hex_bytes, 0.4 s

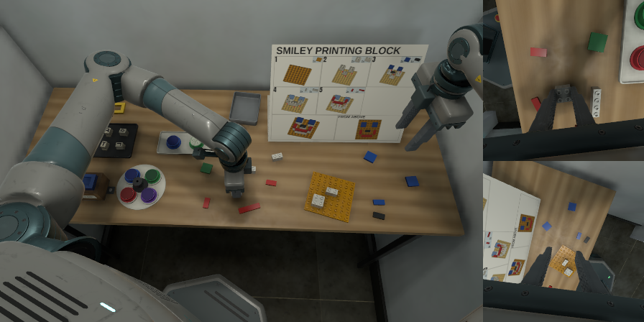R 366 621 393, 0 100 0, 12 0 -99, 50. L -37 857 366, 0 100 0, -4 0 100, 30. Base. Camera 878, -2 88 47, 100 3 0

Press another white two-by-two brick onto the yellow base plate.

8008008008008008009BF7E67FB6A4800800800D70800800800
